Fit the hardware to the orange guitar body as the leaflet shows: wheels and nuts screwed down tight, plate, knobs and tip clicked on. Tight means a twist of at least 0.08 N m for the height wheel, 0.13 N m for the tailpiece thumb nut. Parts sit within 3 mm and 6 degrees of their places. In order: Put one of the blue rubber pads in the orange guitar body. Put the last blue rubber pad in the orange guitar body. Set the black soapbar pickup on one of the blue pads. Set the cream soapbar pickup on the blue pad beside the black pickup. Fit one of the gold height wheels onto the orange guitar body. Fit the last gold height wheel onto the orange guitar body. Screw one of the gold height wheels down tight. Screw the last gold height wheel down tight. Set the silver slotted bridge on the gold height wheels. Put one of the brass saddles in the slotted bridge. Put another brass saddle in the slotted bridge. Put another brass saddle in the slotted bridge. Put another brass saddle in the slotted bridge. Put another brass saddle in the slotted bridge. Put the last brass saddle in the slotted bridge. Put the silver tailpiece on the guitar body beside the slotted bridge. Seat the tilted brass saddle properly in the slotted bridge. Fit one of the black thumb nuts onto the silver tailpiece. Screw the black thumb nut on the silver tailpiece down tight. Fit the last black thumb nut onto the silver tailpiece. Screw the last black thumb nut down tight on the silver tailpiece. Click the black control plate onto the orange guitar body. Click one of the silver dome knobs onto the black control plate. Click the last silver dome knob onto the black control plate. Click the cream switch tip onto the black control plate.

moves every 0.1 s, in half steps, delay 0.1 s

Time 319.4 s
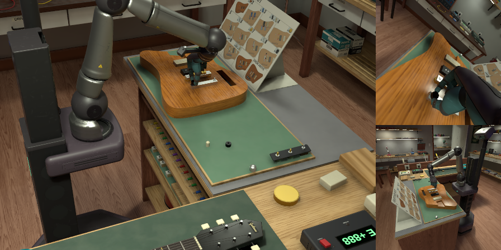C535 R509720630500600500472500596005t514532624i516560625m507544567r490542559l479540554e445629586

R498500496500630498500m500501498r499501498l500501498
R496498497500612498500m500501498
R496500498502592498500
R496500498502574498500
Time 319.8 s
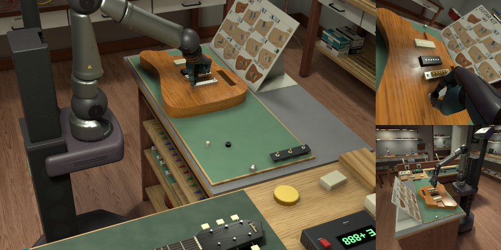C535 R509720630500600500545500589005t514533624i516560625m507545564r490543557l478542552e427626578

R498500498500568498500
R498500498500564498500
R498500500500562498500t504507498i501492497r500500499
R498500500500560498500
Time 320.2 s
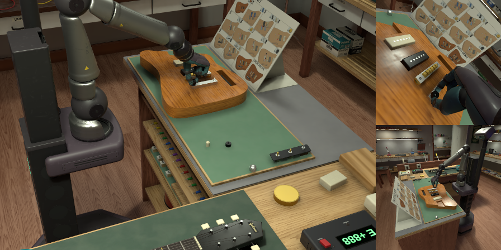C535 R509720629500600500578500563005t514533624i516561626m507545563r490543557l478542551e421626574

R498500500500558500500
R498500500500558500500
R498500500500566500500
R498500500498576498500
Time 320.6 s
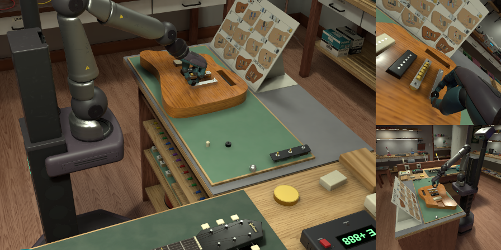C535 R509720630500600501594500533005t515533624i515561625m507545563r490543556l478542551e420626574

R500498500498584498500
R500498500498596498500
R500498500500614498500
R500498502498628498500t501506498i501491497
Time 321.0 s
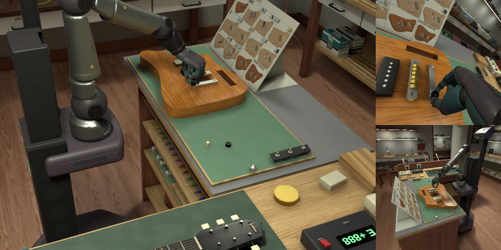C535 R509720629500600500599500487005t516533624i515561625m507545563r490543556l478542551e425626577

R500498502498636498500
R500498502498638498500
R500498500498638500500
R500500500498638500500
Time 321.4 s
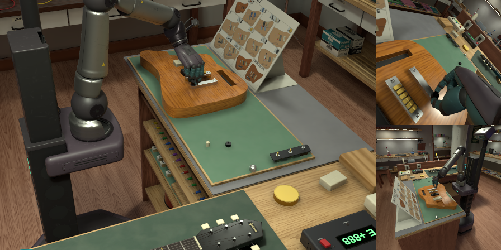C535 R509720630501600500562500422005t515532624i516560625m507545563r490543556l478542551e440628588

R500500500498638500500
R500498500498610500500
R500498500498566500500
hold
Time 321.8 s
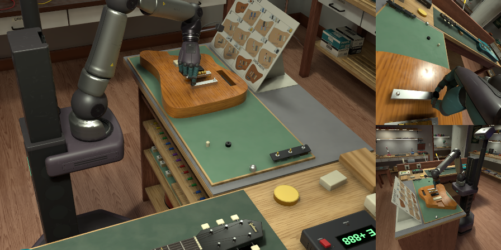C535 R509720630501600499490499401005t514533624i516560625m507545563r490543556l478542551e454634599

R498498498500508502500
hold
R500498498
R500498498500490500500t502505499i501494498
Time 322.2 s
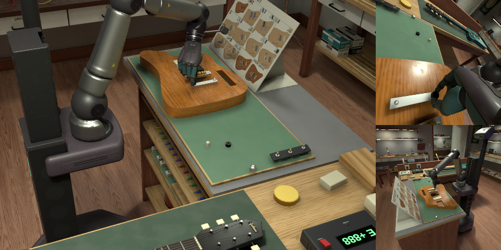C535 R509720630500600499478499403005t515533624i516560625m507545563r490543556l478542551e456635601

R500494498500452500500t500501500i500498500
R500492498502410500500t500499500i500501500
R500492498502380500500t500497500i500503500
R500494496500370500500t500497500
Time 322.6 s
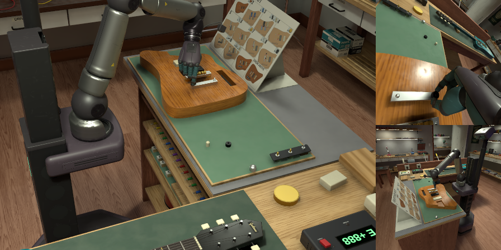C535 R509720630500600499500499400007t515532624i515562625m507545563r490543556l478542551e452633598

R498496498500368498500
R498498496500366498500t500498500i500501500m500499503r500499502l500499502
R498498496500366500500i500502500r500499504l501498503
R498498496500368500500m500499507l501498506
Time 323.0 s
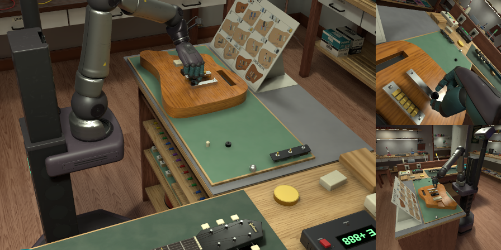C535 R509720630500600500569499428010t515529624i516564625m507545564r490542557l478542552e438627587

R498498496500380500500t500499500m499500505r500499506
R498498496502392498500l500500503
R500500498502404500500m500500502r500499504l500500502
R500498498502418500500m500500502r500500502l500500502
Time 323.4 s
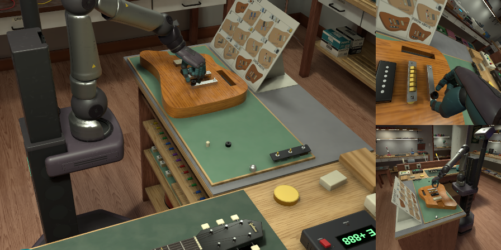C535 R509720630500600499600500492012t515528624i516566625m506544570r490541563l479540557e424626576

R502498498502430500500i499500500m500500502r500500502
R502498496504438498500m500500502
R502498496502442498500m500500502
R502498496502442500500m500500502
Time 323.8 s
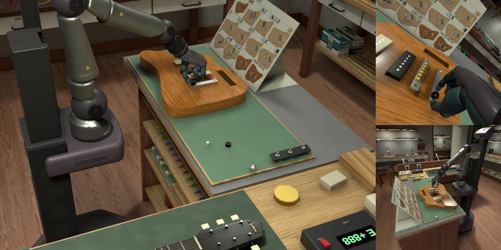C535 R509720630500600500593500536012t515528624i515566625m506544572r490541566l478540559e420626574

R502498498500440500500
R502498500502438500500
R500498500502438500500
R500498500502432500500
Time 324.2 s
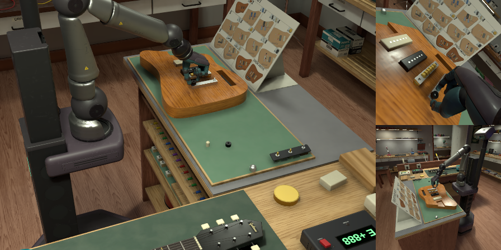C535 R509720629500600500576500565012t515528624i515566625m506544574r490541566l478540559e421626574

R500498500502418500500
R500498500502402498500
R500498500502386500500
R500498500502376500500
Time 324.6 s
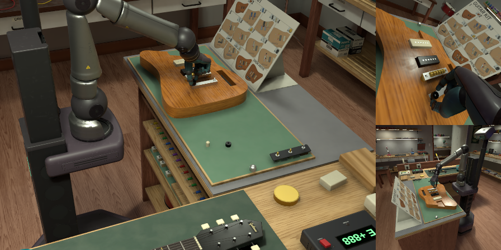C535 R509719630500600500540500592012t515528624i515566625m506544574r490541566l478540559e428626579

R500500498502368500500
R500500498502366502500
R500502496500366502500
R500504496498366502500e597540551
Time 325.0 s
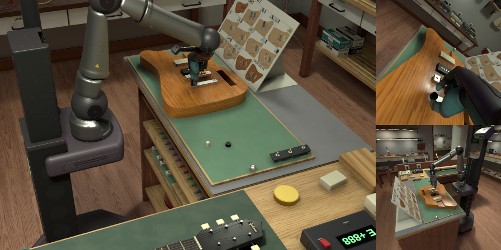C535 R509719630501600501467499594012t515528624i515566625m506544574r490541566l478540559e445629587

R498506498498366502500
R498506498498370502500
R498504498498404502500
R500502496498446500500
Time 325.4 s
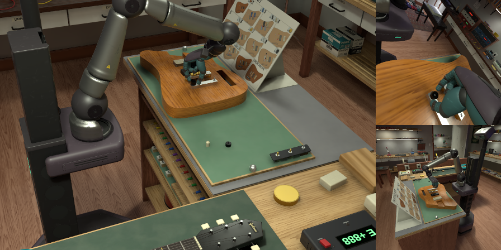C535 R509720630500600501410499544012t515528624i515566625m506544574r490541566l478540559e459635595

hold
hold
hold
Rt500504500i500496500
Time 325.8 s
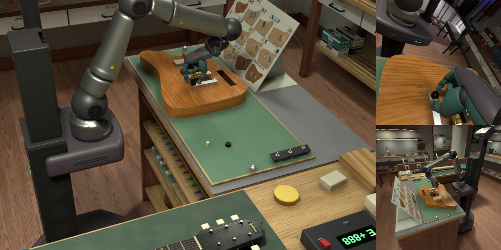C535 R509720630499600500402499522012t515528624i515566625m506544574r490541566l478540559e462637597

hold
Rt500504500i500496500
Rt500504500i500496500
Rt500504500i500496500
Rt500501499i500498499
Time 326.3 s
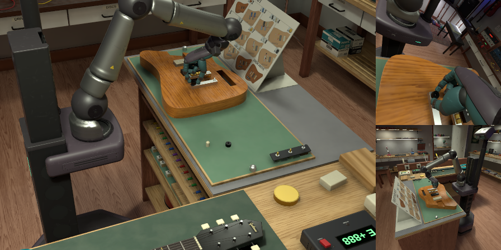C535 R509720630499600500403499522006t515532625i515562626m506544574r490541566l478540559e462637597

Rt501505498i501494498m500500498r500500498l501500499
Rt501508497i501492497m500500497r500500497l501500497
R498498498500506500500m500500497
R498498498500540500500m500500497r500500497l501500497
R498498498500582500500i501493498m500500497r500500497
R498498496500614500500m500500497l500500498
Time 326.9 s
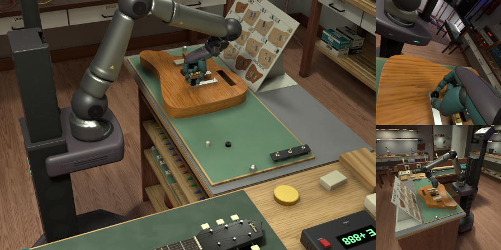C535 R509721630499600500404499528005t515532624i516561625m506544571r490540563l479540556e461636597

R500498496502630500500m500500497r500500497l500500498
R500498498502634500500
R500498498502634498500t503508498m500500497r500501497l500501498
R498498498500634498500
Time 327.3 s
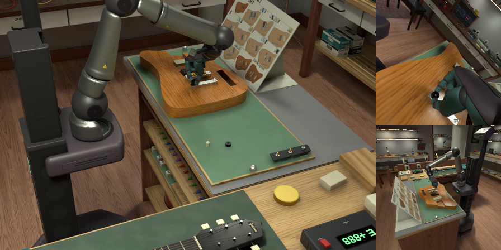C535 R509721630499600500444500583005t514532624i516560625m507544567r490540559l479540554e451631590

R498498498500634498500m500500497r500501498l500501498
R498498496502626500500
R498498496502616498500
R498498496500602498500m500501499r499501499l500501499
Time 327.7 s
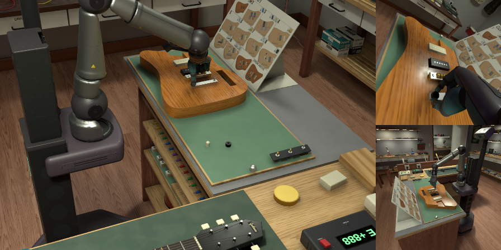C535 R509721630500600500518500598005t514532624i516560625m507544564r490541557l478541551e434626582

R498498498500586498500
R498498500500570498500
R498500500500562498500
R498500500500558498500
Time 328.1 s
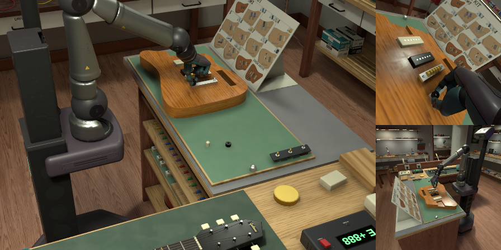C535 R509721630500600500566500575005t514533624i516561625m507545563r490542556l478542551e423626576

R498498500500558498500
R498498500500558498500
R498498500500558498500
R500500498498558498500
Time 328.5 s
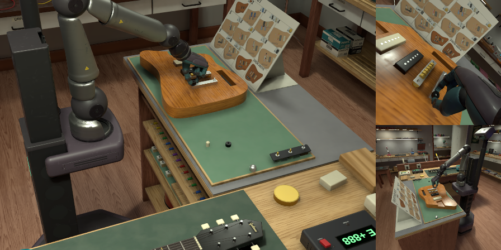C535 R509721630500600501588500548005t514533623i515561625m507545563r490542556l478542551e420626574

R500500498498560500500
R500500498498572500500t503506499r500501500
R500498500498584498500
R500498500498596498500
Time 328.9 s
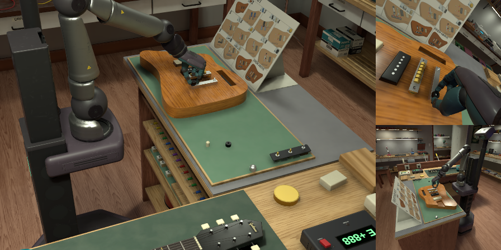C535 R509721630500600500599500514004t515534623i515562625m507545563r490542556l478542551e421626575

R500498500498610498500
R500498500498624498500
R500498500498632498500
R500498500498634498500
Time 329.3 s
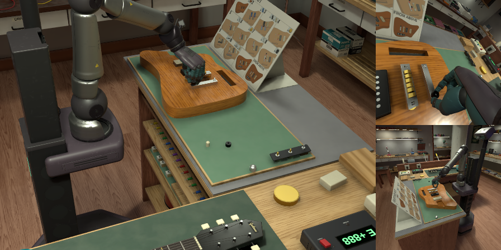C535 R509721630500600500589500455005t515533624i515561625m507545563r490543556l478542551e431626581

R500500500498634500500
R500500500498634500500
R500500500498634502500
R500498500498618502500
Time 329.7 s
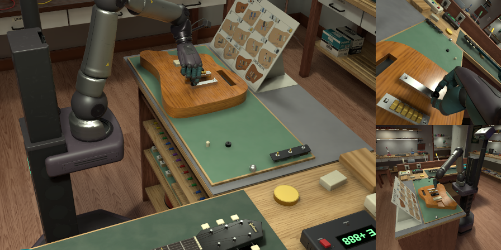C535 R509721630501600500531500405005t515533624i516561625m507545563r490543556l478542551e447630594

R500498498498578502500
hold
R498498498
Rt502504499i501496499l500500501
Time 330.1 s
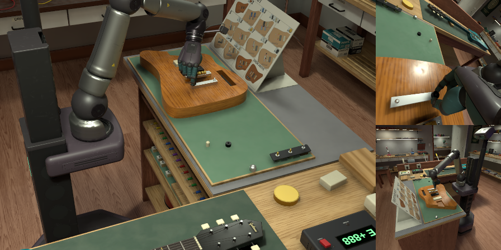C535 R509721630500600499478499402005t515533624i515561625m507545563r490543556l478542551e455635601

Rt501502499i500497499m500499502r500500501l501499502
R500498498500498500500i500498499m500500502r500499502
R500496498500464500500t500501500i500499500m500500501r500500501l501500500
R500492498502422500500t500500501i501500500m500501499r500500499l500501499
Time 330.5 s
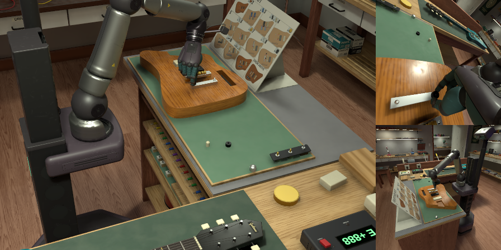C535 R509721630500600499478499402006t516533624i515562625m507545564r490542558l478541552e455635601

R498492496502386500500t500497500i500502500
R498492496500372500500t500497500i500502500m500500499
R498496496500366500500
R500498498500366500500t500498500m500499503r500499502l500499501
